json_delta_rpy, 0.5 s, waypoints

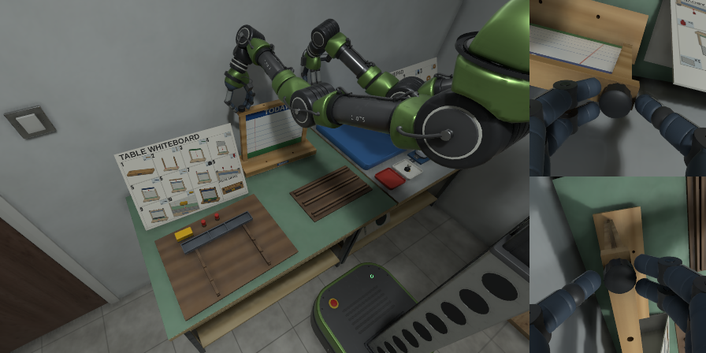R 742 -28 314, -9 1 -100, -99 15 9, 28, tips 0 -23 145, 12 22 147, -12 22 146. L 765 282 314, 0 -9 -100, -5 99 -9, 29, tips 0 24 145, 12 -22 146, -12 -22 146. Base. Camera -37 666 874, 58 -36 -73, -52 -86 1

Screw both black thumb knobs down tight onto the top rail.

{"right": {"position": {"x": -0.1, "y": 0.3, "z": 0.2}, "rotation": {"roll": 0.0, "pitch": -0.1, "yaw": 4.5}, "grip": 0.15, "thumb": {"thumb_x": 0.0, "thumb_y": 5.0, "thumb_z": 0.5}, "index": {"index_x": 0.0, "index_y": -3.9, "index_z": 0.2}, "middle": {"middle_x": 0.0, "middle_y": -6.1, "middle_z": 0.0}}, "left": {"position": {"x": -0.8, "y": 0.2, "z": -0.1}, "rotation": {"roll": 0.0, "pitch": 0.1, "yaw": 4.5}, "grip": 0.12, "thumb": {"thumb_x": 0.0, "thumb_y": -5.0, "thumb_z": 0.0}, "index": {"index_x": 0.0, "index_y": 8.4, "index_z": 0.1}, "middle": {"middle_x": 0.0, "middle_y": 6.5, "middle_z": 0.0}}, "base": {"forward": -0.1, "left": -0.1, "turn_left": 0.0}}
